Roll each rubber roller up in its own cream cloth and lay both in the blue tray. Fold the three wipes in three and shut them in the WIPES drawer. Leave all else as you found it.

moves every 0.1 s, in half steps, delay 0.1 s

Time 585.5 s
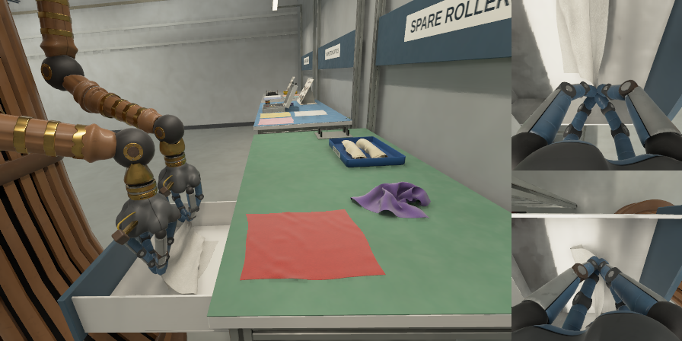C520 R437600375500600496431503572006t500494682i506507682m502520674r492505683e350488339 L438602435500600505427503432006t500514677i512499676m500488675r495502672e349488467

hold
hold
hold
hold
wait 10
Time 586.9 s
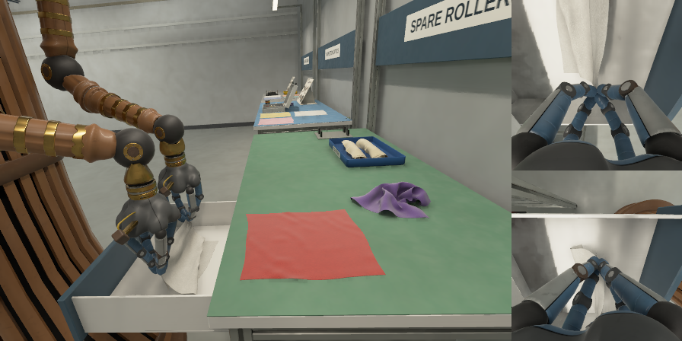C520 R437600375500600496431503572006t500494682i506507682m502520674r492505683e350488339 L438602435500600505427503432006t500514677i512499676m500488675r495502672e349488467

hold
hold
hold
hold
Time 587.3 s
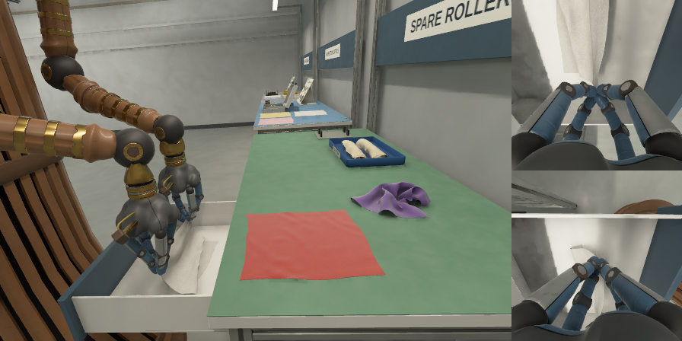C520 R437600375500600496431503572006t500494682i506507682m502520674r492505683e350488339 L438602435500600505427503432006t500514677i512499676m500488675r495502672e349488467

hold
hold
hold
hold
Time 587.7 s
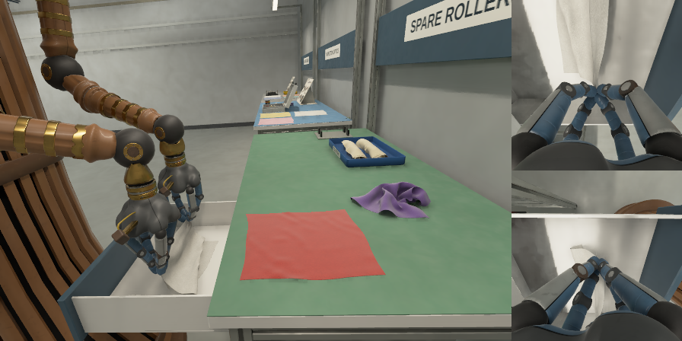C520 R437600375500600496431503572006t500494682i506507682m502520674r492505683e350488339 L438602435500600505427503432006t500514677i512499676m500488675r495502672e349488467

hold
hold
hold
hold
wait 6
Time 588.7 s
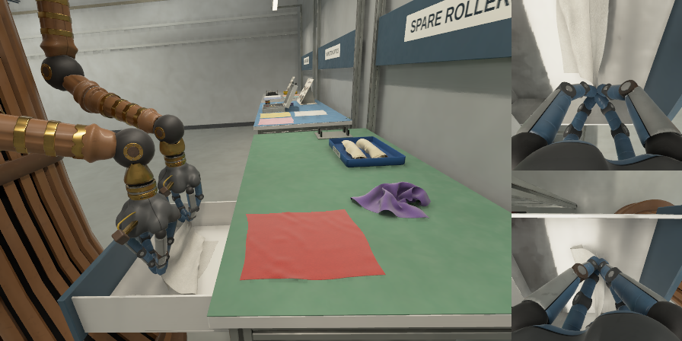C520 R437600375500600496431503572006t500494682i506507682m502520674r492505683e350488339 L438602435500600505427503432006t500514677i512499676m500488675r495502672e349488467

hold
hold
hold
hold
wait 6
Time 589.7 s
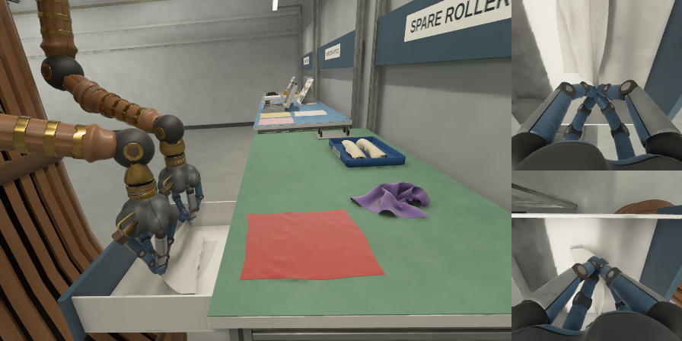C520 R437600375500600496431503572006t500494682i506507682m502520674r492505683e350488339 L438602435500600505427503432006t500514677i512499676m500488675r495502672e349488467

hold
hold
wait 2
R496494502 L496492500
R494488500 L494486500
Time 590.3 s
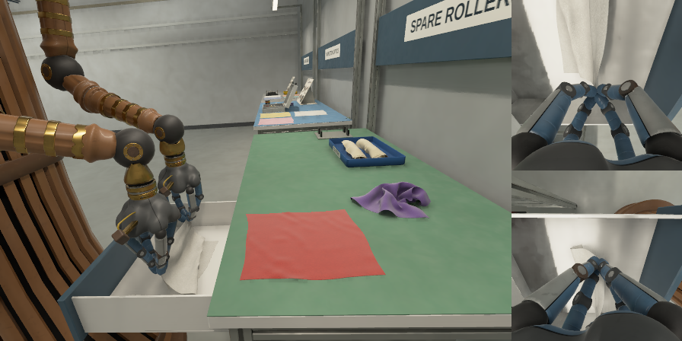C520 R437600375500600496431503572006t500494682i506507682m502520674r492505683e350488339 L438601435500600505427503432006t500514677i512499676m500488675r495502672e349488467

R492480500 L490482501
R488476501 L488478501
R486476501500502500500 L486474501
R484476501 L484476501
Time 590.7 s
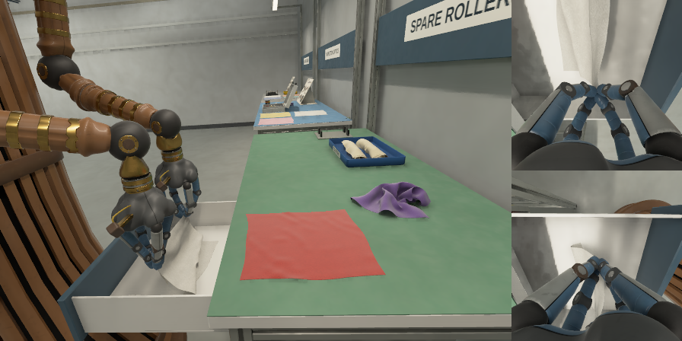C520 R435597376501600496431504572006t500494682i506507682m502520674r492505683e348488337 L436598435500600505427503432006t500514677i512499676m500488675r495502672e346487467

R482476501 L482478501
R480478501 L480478501
R478480501 L478478499
R476480501 L476480499
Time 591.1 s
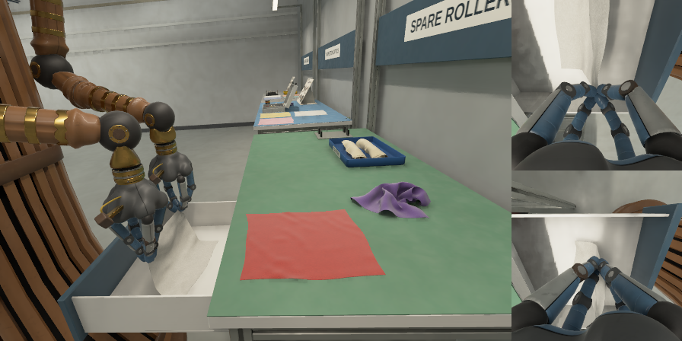C520 R431591376501600496432504573006t500494682i506507682m502520674r492505683e344487335 L432592435501600505427504432006t500514677i512499676m500488675r495502672e341486467

R474482501 L472482501
R474486501 L472486503
R472492501 L472492501
R472498501 L474496501
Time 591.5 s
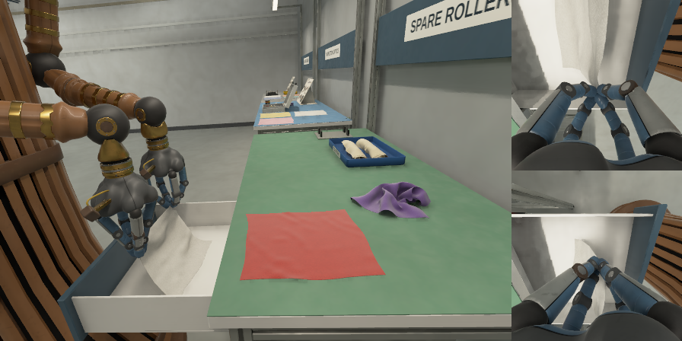C520 R426588376501600496432504573006t500494682i506507682m502520674r492505683e339486332 L426589435500600505427503432006t500514677i512499676m500488675r495502672e335484468

R472502501 L472502501
R474504501e491496484 L472504501
R480504501 L478504501
R484504501 L484504501
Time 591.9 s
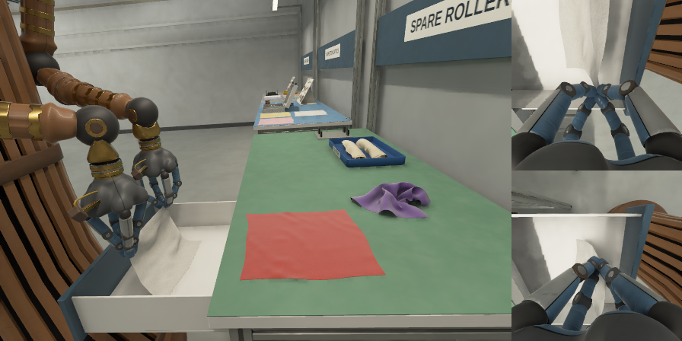C520 R420588376501600496432504573006t500494682i506507682m502520674r492505683e336484329 L421589435500600505427504432006t500514677i512499676m500488675r495502672e330483468

L492502500
hold
L500500500
hold
hold
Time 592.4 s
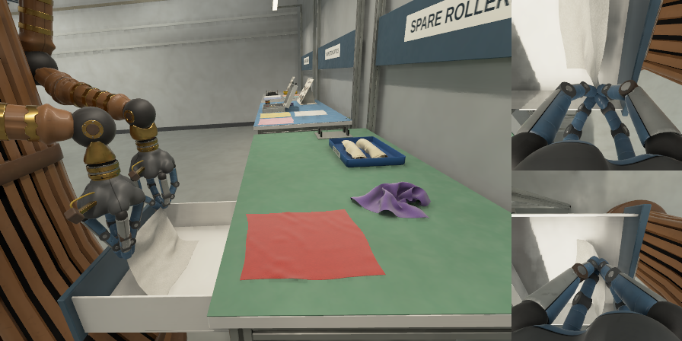C520 R419589376501600496432503573006t500494682i506507682m502520674r492505683e335484328 L419589435500600505427504432006t500514677i512499676m500488675r495502672e329482468

hold
hold
L500500500
hold
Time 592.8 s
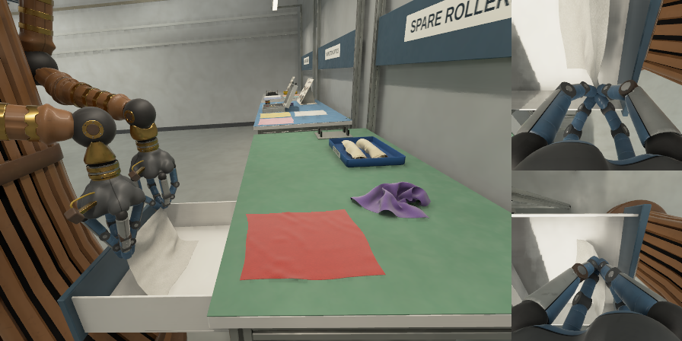C520 R419589376500600496432503573006t500494682i506507682m502520674r492505683e335484328 L419590435500600505427503432006t500514677i512499676m500488675r495502672e329482468

hold
L498500500
hold
hold
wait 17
